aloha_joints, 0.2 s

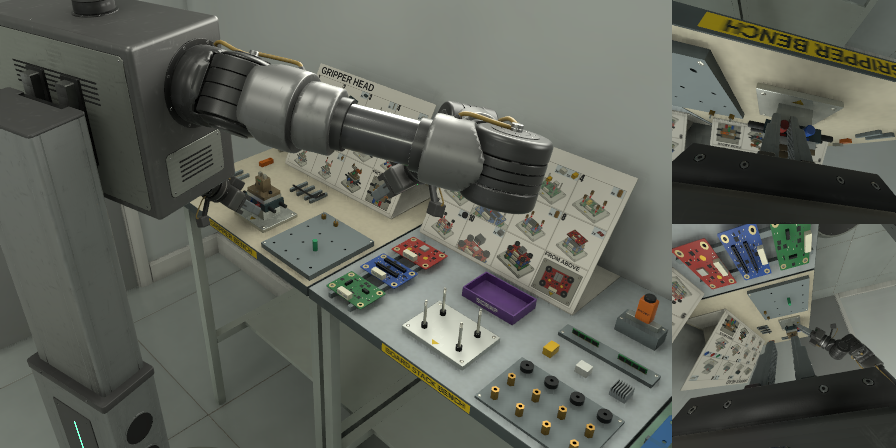R joints 53 80 -70 124 -42 12 55, 399 -310 1107, 19 68 -71, -97 26 -1, 21. L joints 16 25 -75 109 40 -62 24, 452 88 909, 68 -18 -71, 25 97 0, 11. Torso joints 926. Base. Camera -597 -877 1774, 69 47 -54, 56 -83 -1
[0.280, 0.429, -1.303, 1.899, 0.703, -1.077, 0.423, 0.10, 0.926, 1.403, -1.225, 2.159, -0.737, 0.210, 0.963, 0.19, 0.926, 0.000, 0.000, 0.000]

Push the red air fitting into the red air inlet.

[0.285, 0.422, -1.278, 1.880, 0.648, -1.077, 0.457, 0.00, 0.927, 1.397, -1.224, 2.149, -0.741, 0.214, 0.961, 0.19, 0.926, 0.000, 0.000, 0.000]
